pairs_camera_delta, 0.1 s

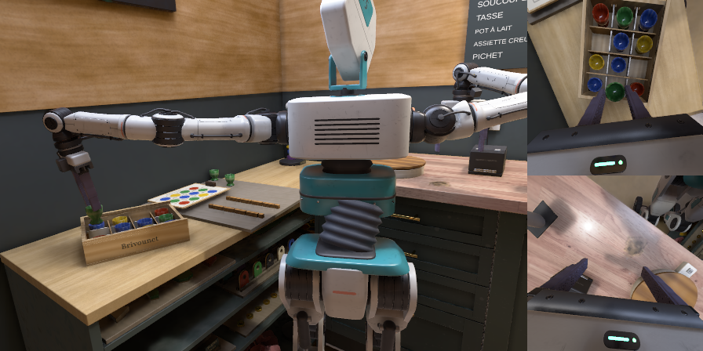R 693 -98 1230, 5 97 25, -97 -1 24, 128. L -511 86 1036, 17 92 36, 69 15 -71, 47. Base. Camera 457, -5 -97 -25

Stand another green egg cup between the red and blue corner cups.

R: position x=+0 y=+0 z=+0 | L: position x=+0 y=+0 z=+0 rotation rx=+0.0 ry=-0.1 rz=+0.1 grip=-10
